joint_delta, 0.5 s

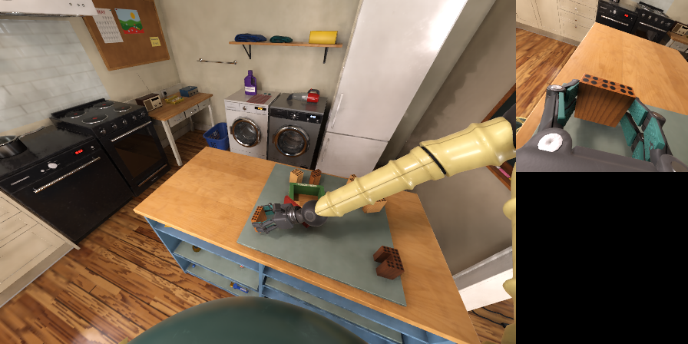R joints 116 21 37 128 -51 17 145, 545 117 85, 10 81 -58, 99 -12 0, 76. Torso joints 702. Base. Camera 133 20 699, 74 20 -65, 26 -97 0

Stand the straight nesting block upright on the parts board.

R405544500513465681462490 B500500500
